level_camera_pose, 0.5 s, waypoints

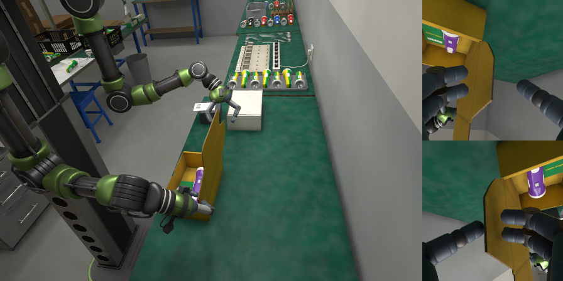R -97 611 477, 36 72 59, -83 -4 55, 17, tips 0 -17 129, 12 17 131, -12 17 131. L -12 600 846, 6 72 -69, 99 4 12, 54, tips 0 36 134, 12 -35 135, -12 -35 135. Base. Camera 796, -7 63 78, 99 11 0
R476653369536572559417496555017t500500500i500500500m500500500 L497650462506572431599504512054t500500500i500500500m500500500 B500500500

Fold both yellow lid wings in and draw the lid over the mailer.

R476653370536572559417496555001t500508500i500491500m500492500 L497652457506572431599504512037t500491496i500509496m500509496
